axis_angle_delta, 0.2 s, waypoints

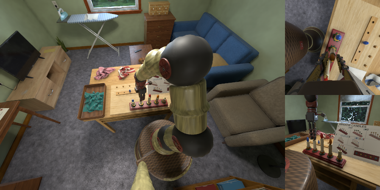R 420 -21 183, 0 0 -100, 100 4 0, 29. Camera 36 161 925, 46 -24 -85, -45 -89 0

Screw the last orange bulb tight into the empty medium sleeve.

position: 0.0 0.0 0.0; rotation: -0.03 -0.02 -1.00 0.3; gripper: 1.4
